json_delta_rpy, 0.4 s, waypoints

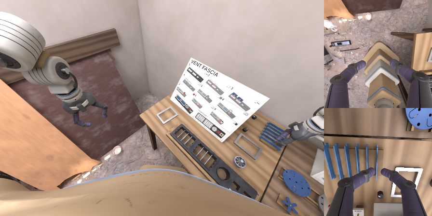R 320 -568 67, -1 1 -100, -72 69 1, 11, tips 0 -14 146, 0 14 146. L 293 296 210, 0 0 -100, 67 -74 0, 50, tips 0 34 146, 0 -33 147. Base. Camera 90 4 607, 58 5 -81, 8 -100 0

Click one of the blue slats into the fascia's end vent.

{"right": {"position": {"x": 3.0, "y": 0.5, "z": -36.0}, "rotation": {"roll": -0.7, "pitch": -0.4, "yaw": 0.1}, "thumb": {"thumb_x": 0.0, "thumb_y": -0.2, "thumb_z": 0.1}, "index": {"index_x": 0.0, "index_y": 0.3, "index_z": 0.1}}, "left": {"position": {"x": -0.2, "y": 0.3, "z": -0.1}, "thumb": {"thumb_x": 0.0, "thumb_y": 0.3, "thumb_z": 0.2}, "index": {"index_x": 0.0, "index_y": -0.1, "index_z": -0.1}}}
